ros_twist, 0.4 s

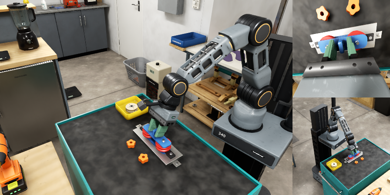R 530 -157 69, 39 -7 -92, -16 -99 0, 30. Base. Camera 975 249 598, -59 -61 -54, -72 69 0

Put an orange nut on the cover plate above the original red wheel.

twist: {linear: {x: 0.000, y: 0.000, z: 0.037}, angular: {x: 0.00, y: 0.00, z: 0.00}}
gripper: {position: 0.034}
cmd_vel: {linear: {x: 0.000, y: 0.000}, angular: {z: 0.000}}
